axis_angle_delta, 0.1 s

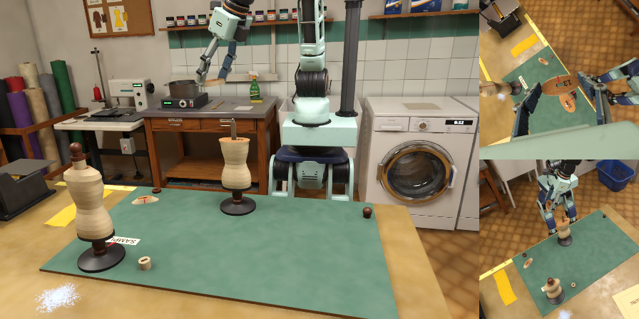R 405 -261 401, -15 -45 -88, -93 35 -2, 87. Base. Camera 1316 48 517, -90 -24 -36, -24 97 -5

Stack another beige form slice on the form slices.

position: -0.3 2.1 0.9; rotation: 0.01 0.03 -1.00 16.0; gripper: 7.9
base: 0.0 0.0 0.0
